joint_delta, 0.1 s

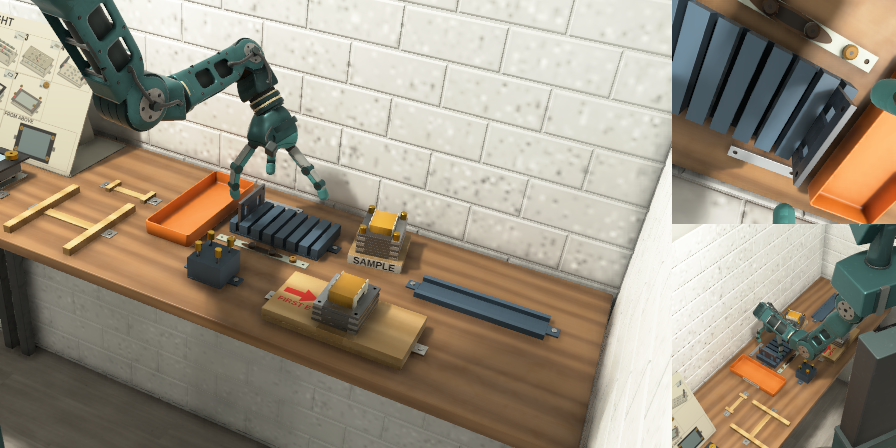R joints -20 21 76 -40 -91 -99, 503 77 103, -1 -1 -100, -44 90 0, 148, tips 0 -116 131, 61 35 152, -62 36 152. Torso joints 811. Base. Camera -199 -975 794, 55 66 -52, 80 -59 9

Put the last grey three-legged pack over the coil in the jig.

R489506474505528503500t500500500i500500500m499500500 B500500500
